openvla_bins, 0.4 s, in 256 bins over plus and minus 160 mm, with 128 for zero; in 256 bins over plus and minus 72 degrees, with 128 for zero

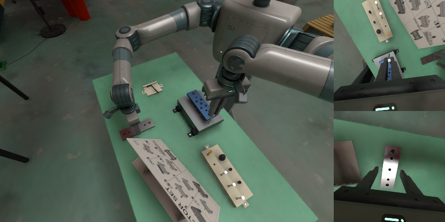R -164 78 772, 1 54 84, -46 -75 48, 78. L 181 4 575, 1 54 84, -98 18 -10, 10. Base. Camera 741, -1 -54 -84

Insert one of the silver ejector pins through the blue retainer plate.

128 128 128 128 128 128 155 113 72 166 128 121 115 0 128 128 128
